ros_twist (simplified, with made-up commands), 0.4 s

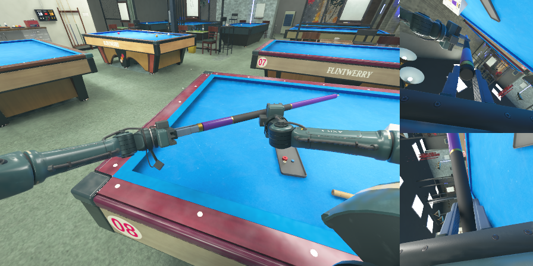R 527 -514 239, 80 -58 -17, -20 1 -98, 25. L 531 -199 244, 0 -100 -1, 90 0 -44, 26. Base. Head -24 36. Camera 110 -36 555, 74 -33 -59, -41 -91 0

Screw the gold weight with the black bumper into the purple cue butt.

right_twist: {linear: {x: 0.000, y: 0.000, z: 0.000}, angular: {x: 0.00, y: 0.31, z: 0.00}}
right_gripper: {position: 0.001}
left_twist: {linear: {x: -0.003, y: -0.001, z: 0.000}, angular: {x: -0.01, y: -2.09, z: -0.02}}
left_gripper: {position: 0.000}
cmd_vel: {linear: {x: 0.000, y: 0.000}, angular: {z: 0.000}}
head: {pan: 0.00, tilt: 0.00}
